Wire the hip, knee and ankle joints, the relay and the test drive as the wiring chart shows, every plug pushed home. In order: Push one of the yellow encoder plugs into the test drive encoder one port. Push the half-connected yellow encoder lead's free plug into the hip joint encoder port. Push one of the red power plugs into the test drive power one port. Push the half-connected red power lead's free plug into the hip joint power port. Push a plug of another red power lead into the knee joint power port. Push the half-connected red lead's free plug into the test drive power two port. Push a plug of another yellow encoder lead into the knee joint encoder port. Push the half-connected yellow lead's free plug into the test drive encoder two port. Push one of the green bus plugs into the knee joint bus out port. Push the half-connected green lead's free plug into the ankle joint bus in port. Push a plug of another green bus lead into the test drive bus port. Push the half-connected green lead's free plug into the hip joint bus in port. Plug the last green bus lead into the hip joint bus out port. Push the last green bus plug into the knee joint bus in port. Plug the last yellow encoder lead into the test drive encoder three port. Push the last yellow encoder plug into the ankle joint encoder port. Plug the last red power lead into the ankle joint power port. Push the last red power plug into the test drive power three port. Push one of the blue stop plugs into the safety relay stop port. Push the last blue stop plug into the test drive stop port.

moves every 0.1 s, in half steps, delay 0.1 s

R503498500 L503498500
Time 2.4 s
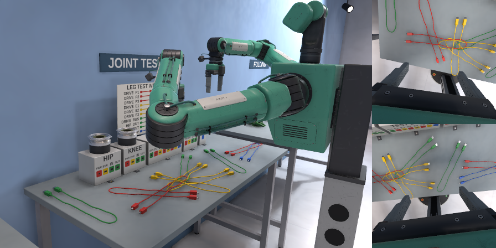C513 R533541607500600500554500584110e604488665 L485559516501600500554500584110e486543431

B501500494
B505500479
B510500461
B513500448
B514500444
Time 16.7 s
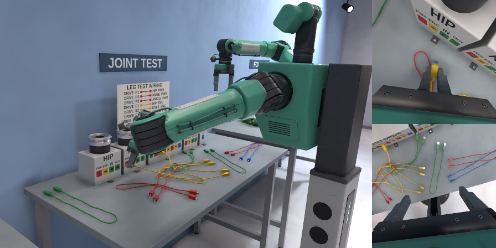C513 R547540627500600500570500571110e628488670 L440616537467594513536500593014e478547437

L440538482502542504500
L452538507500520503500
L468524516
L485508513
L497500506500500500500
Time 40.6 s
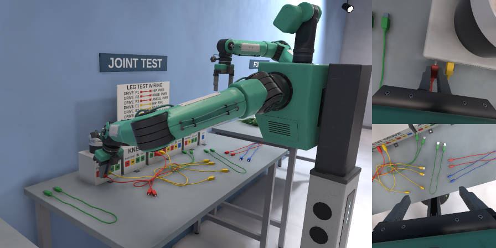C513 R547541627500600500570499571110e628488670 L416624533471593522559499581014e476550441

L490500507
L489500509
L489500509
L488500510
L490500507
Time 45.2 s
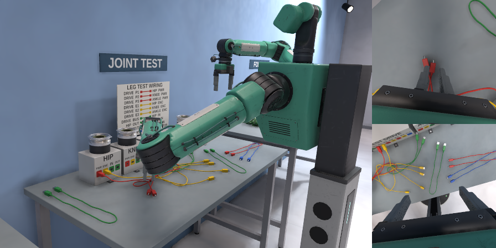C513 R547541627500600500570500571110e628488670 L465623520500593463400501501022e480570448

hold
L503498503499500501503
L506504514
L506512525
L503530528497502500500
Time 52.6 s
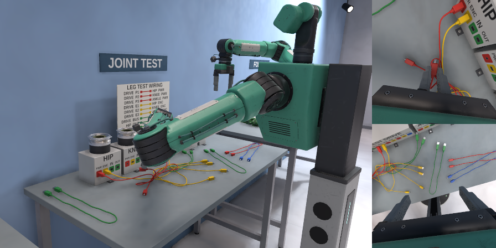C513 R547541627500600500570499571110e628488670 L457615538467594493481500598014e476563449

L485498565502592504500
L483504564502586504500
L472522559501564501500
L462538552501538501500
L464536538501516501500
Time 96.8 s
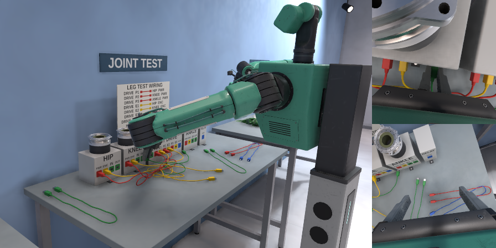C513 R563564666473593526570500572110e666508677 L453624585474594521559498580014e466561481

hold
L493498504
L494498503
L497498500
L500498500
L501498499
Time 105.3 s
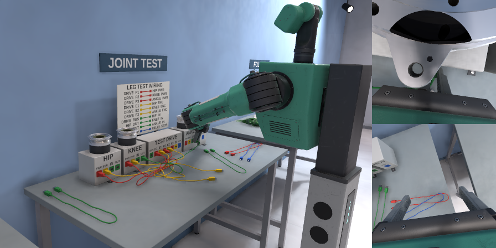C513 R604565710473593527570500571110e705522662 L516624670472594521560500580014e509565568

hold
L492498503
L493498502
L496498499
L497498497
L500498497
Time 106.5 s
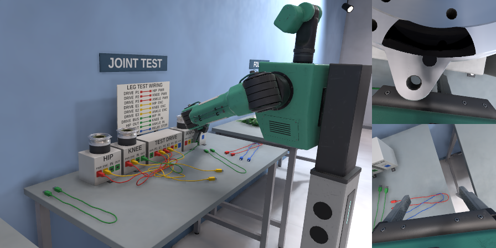C513 R604565710473593526570500571110e705522662 L516624670472594521560500580015e508565568

hold
hold
L501494496
L506482494e497488503
L511466491
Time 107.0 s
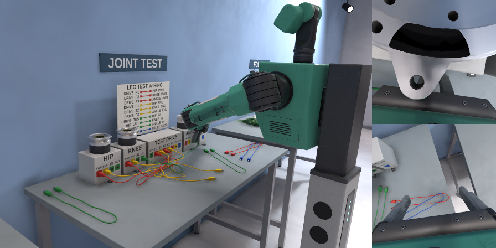C513 R604565710473593526570500571110e705522662 L516623670472594521559500580022e508565568

L524450481501502501500
L537444469500510500500
L551468458500534500500
L558502451501560501500e458514460
L554530452501566501500e461520457
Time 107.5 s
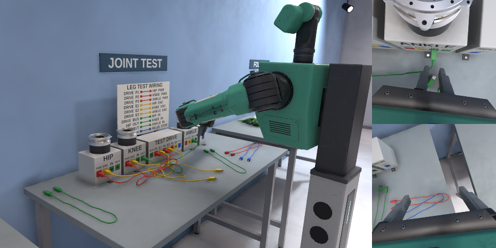C513 R604565710473593526570500571110e705522662 L527615662477593528576500564022e499564561

L542538462501558501500e472520465
L526540475500536500500
L512532487500516500500
L506518494500506500500
hold
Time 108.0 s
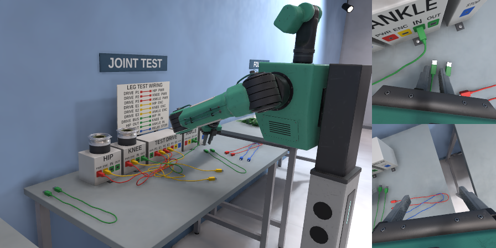C513 R604565710473593526570500571110e705522662 L533623657485593535592500540022e496568556

hold
hold
L500510497500496500507
L500524497499494499500
L503538497499494499500
L501542499500496500500
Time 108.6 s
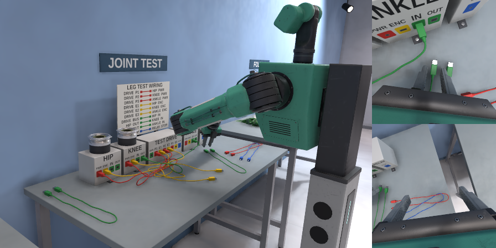C513 R604565710473593526570500571110e705522662 L533628657485593533591500542029e497571556

L500538497
L500528497
L500514497
hold
hold
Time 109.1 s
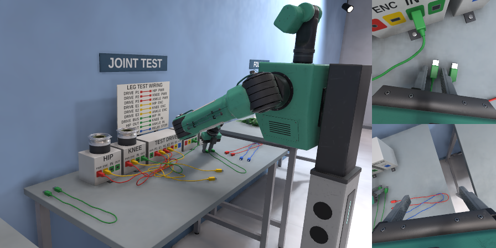C513 R604565710473593526570500571110e705522662 L533634657484593533590500543029e499574555

L500498497500500500471
hold
hold
hold
L500494497
L500478497
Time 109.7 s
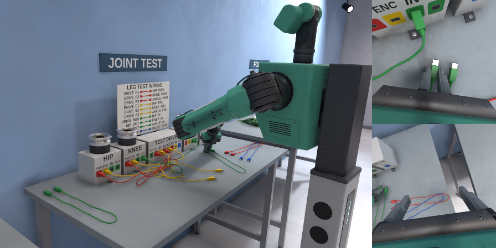C513 R604565710473593526570500571110e705522662 L533634657484593533590500543014e499574555

L498458496e492478506
L491432486500498500500e479466502
L480416472500494500500e467464491
L456430444500488500500e451476464
L434456418499484499500e438488438
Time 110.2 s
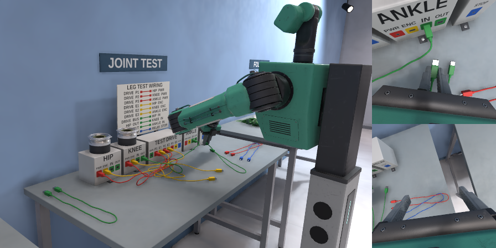C513 R604565710473593526570500571110e705522662 L530620653483593533589500546014e494568554

L421480400499480499500e434498418
L418492394499478499500e440502409
L418500394497478500500e445502404
L418502394497480500500e450498402
L418500394499480499500e455496399
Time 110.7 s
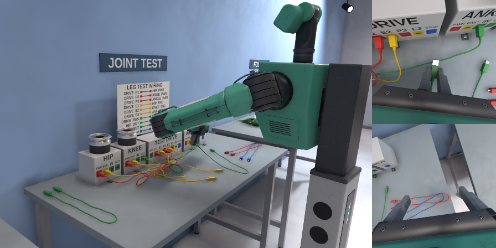C513 R604565710473593526570500571110e705522662 L510616628478593529579500561014e478567532

L417500393500478500500e461496393
L418500394500478500500e468492395
L418500394499478499500e474488395
L416500397499480499500e479484394
L416508406497480500500e485484403
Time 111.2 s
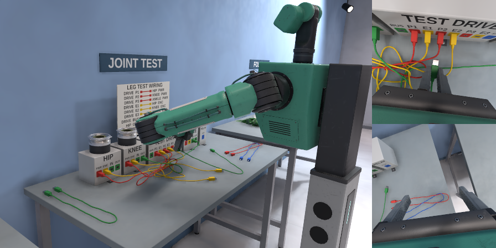C513 R604565710473593526570500571110e705522662 L488616601474594524566499575014e468565504

L421526441499486501500e494492436
L430540480500492500500
L446536507500496500500
L464522515
L485508510
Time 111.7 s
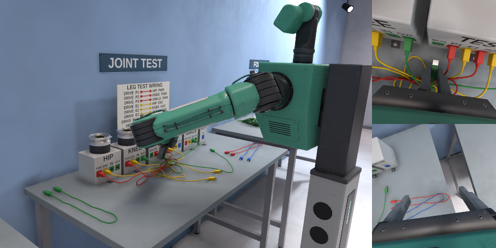C513 R604565710473593526570500571110e705522662 L470624592472594520559500581014e467563489

L494500503
hold
hold
hold
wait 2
L493496502
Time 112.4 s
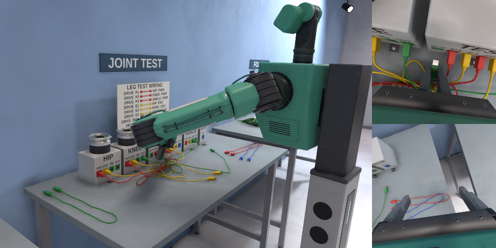C513 R604565710473593526570500571110e705522662 L469624593472594520559500581014e467564490

L486494506
L483496509
L483498509
L487498507
L489498506
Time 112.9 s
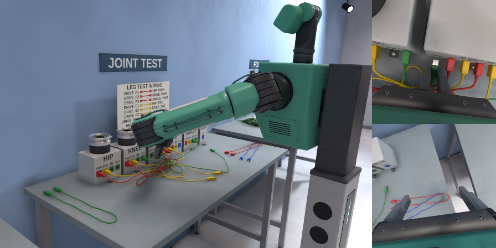C513 R604565710473593526570500571110e705522662 L465624596472594520559500581014e467564492

L489498506
L486498506
L487498507
L486500509
L486500509
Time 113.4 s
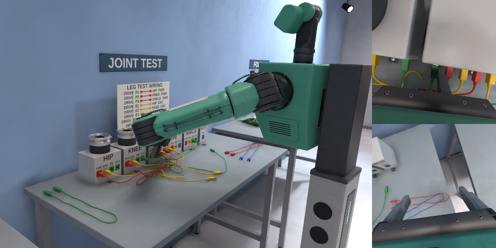C513 R604565710473593527570500571110e705522662 L463624598472594520559500581014e467564494

L485500507
hold
L492500503
L493500502
L494500500
L499500499
L500500497
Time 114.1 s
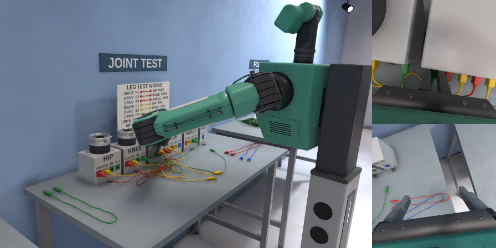C513 R604565710473593526570500571110e705522662 L462624598472594520559500581014e467564494

hold
hold
L500498497
hold
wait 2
L500498497500500500514
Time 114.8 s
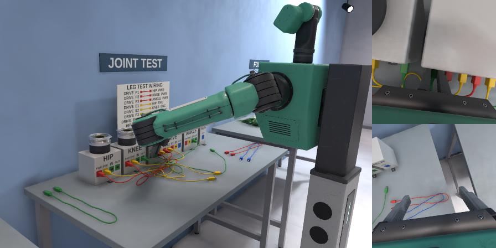C513 R604565710473593526570500571110e705522662 L462624598472594520559500581014e467564494

L500498497500500500508
hold
hold
hold
L506484494
L511466491
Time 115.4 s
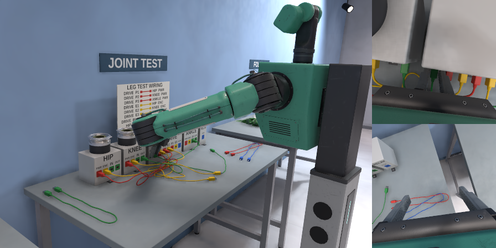C513 R604565710473593526570500571110e705522662 L462624598472594520559500581022e467564494

L529450489
L555444492503504500500
L578458519503510500500
L593484556500516500500e509508572
L600502584499518501500e516514601
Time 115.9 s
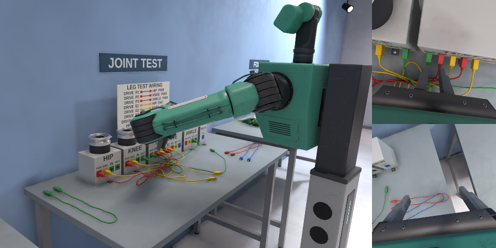C513 R604565710473593527570500571110e705522662 L472613598473593523562499579022e466561495

L598506591500520500500e525516607
L600506590500520500500e532518605
L598504585501520501500e538516602
L600506584501520501500e545512604
L598506585503520500500e549510599
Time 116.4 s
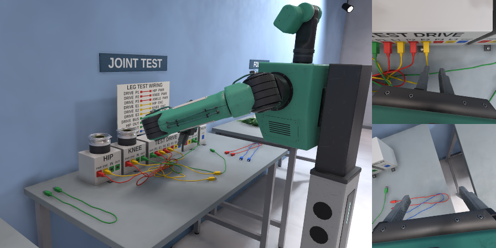C513 R604565710473593526570500571110e705522662 L498614622476593527575500566022e473565522

L598506588503522500500e556508598
L598506585501522501500e562506595
L600504587501520501500e567500595
L598506585503520500500e571500590
L592510580501518499500e574502579
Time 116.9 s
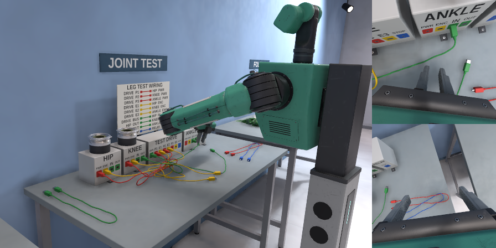C513 R604565710473593526570500571110e705522662 L527617648481593532587501550022e491567552

L581514572501516499500e572502569
L556524548503512500500
L529530522
L507522504500502500500
L499508499500502500500
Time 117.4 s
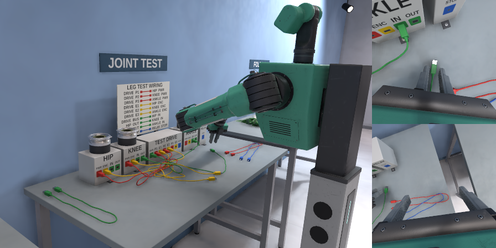C513 R604565710473593526570500571110e705522662 L542622661485593534591500540022e502568562

hold
L500498497
hold
hold
L501508496501496499507
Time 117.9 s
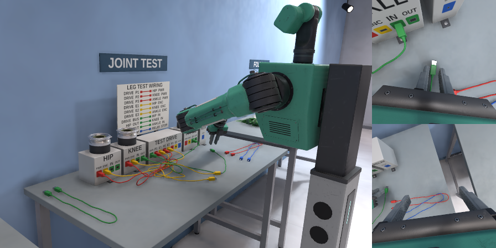C513 R604565710473593526570500571110e705522662 L542623662485593534592500540022e503569562

L503522494501494499500
L503538494500494500500
L501542496500496500500
L500538497
L500528497
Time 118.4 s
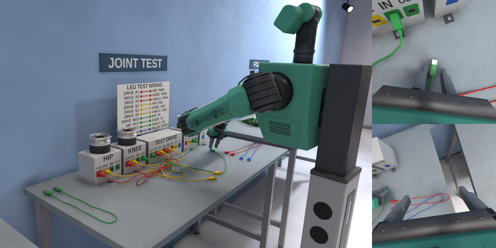C513 R604565710473593526570500571110e705522662 L543630661484593534590500543029e505572561

L500512497
hold
hold
hold
L500498497500500500471
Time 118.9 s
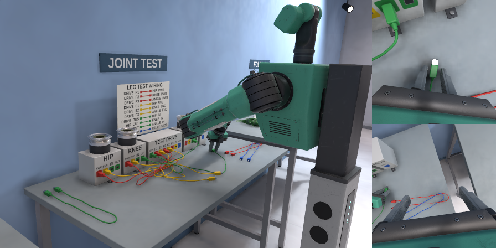C513 R604565710473593526570500571110e705522662 L543634661484593534590500543029e506574561

hold
hold
hold
L500488497
L500470497
L494442492500498500500e485472505
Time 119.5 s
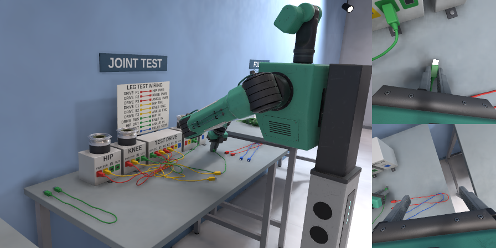C513 R604565710473593526570500571110e705522662 L543634661484593533590500543014e506574561

L485418481e469460498
L466418457500496500500e450466477
L440444426500492500500e431484448
L423474404500488500500e422498423
L414490396499488499500e426504410
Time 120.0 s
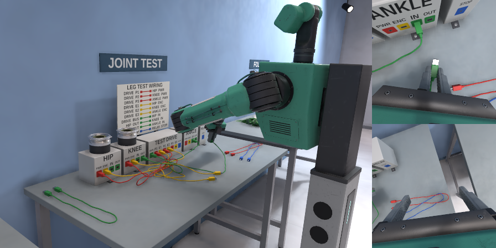C513 R604565710473593526570500571110e705522662 L536617653483593533589500546014e495567555

L416498394499488499500e431504404
L416500394499488501500e437502398
L416502394499488501500e442498395
L414500393499488499500e448494389
L414502393499488499500e453492384
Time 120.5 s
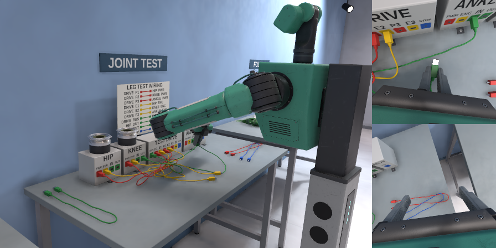C513 R604565710473593526570500571110e705522662 L514616626479593531583500555014e477567529

L414500393500488500500e462488383
L416500394499488501500e469482385
L416500394497488500500e475478382
L417500396499488499500e482474383
L417500396500488500500e489472381
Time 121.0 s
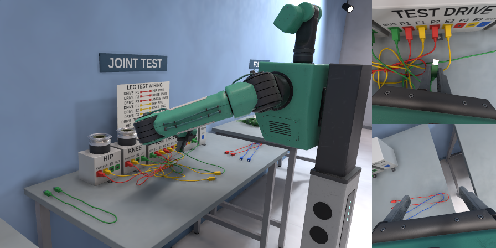C513 R604565710473593526570500571110e705522662 L489616596477593528576500565014e466562491

L416498394500488500500e497468381
L417500396500488500500e504466385
L417500396500488500500e510462391
L417498396499488501500e515458395
L416498394497488500500
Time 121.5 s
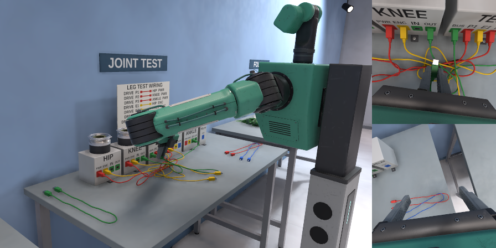C513 R604565710473593526570500571110e705522662 L467617569474593525569499573014e468552461

L416500394499488499500
L416502394500490500500
L416502397500490500500
L418514421500490500500
L421534461500492500500
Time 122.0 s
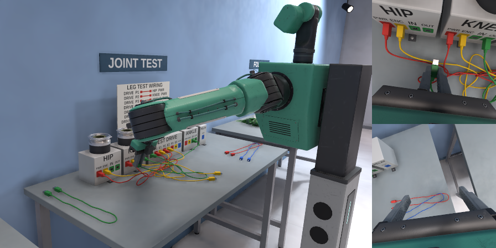C513 R604565710473593527570500571110e705522662 L447617544472593522562500579014e474544442

L436542494
L455530512
L475514515
L490502507
hold
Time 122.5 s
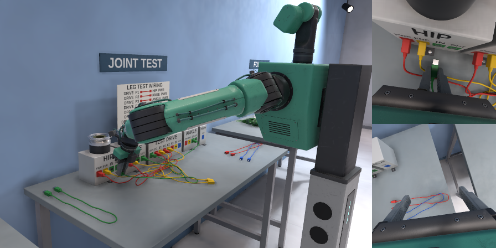C513 R604565710473593526570500571110e705522662 L432625542472594521559500581014e474546444

hold
hold
L500500500
hold
L497496503
